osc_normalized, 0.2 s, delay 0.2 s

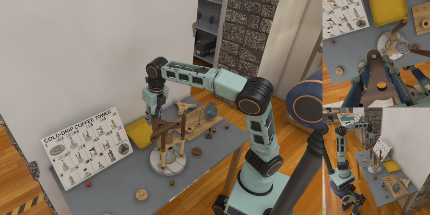R 513 71 1155, 14 -5 -99, -33 -95 0, 33. Base. Camera 62 721 1846, 42 -66 -62, -85 -53 -1

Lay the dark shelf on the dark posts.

[-0.079, -0.217, -0.035, 0.000, 0.000, 0.000, 0.67, 0.000, 0.000, 0.000]
